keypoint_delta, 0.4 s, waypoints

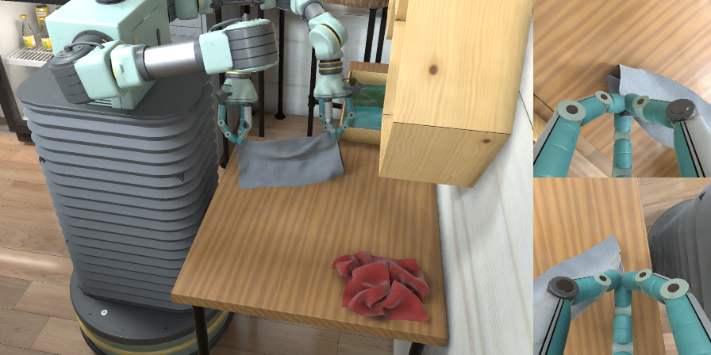R -72 735 1102, -3 93 -38, -60 29 75, 0, tips 0 -10 145, 6 4 144, -5 4 144. L 178 735 1130, 11 93 -36, -41 -29 -86, 0, tips 0 9 144, 5 -1 143, -8 -4 144. Base. Camera 846, 0 62 79, 100 0 0

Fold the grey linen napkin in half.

R506463461487506515486503516t500510495i488493492m511493493 L494462461510507519510504520t500493496i490503494m513507493 B500500500
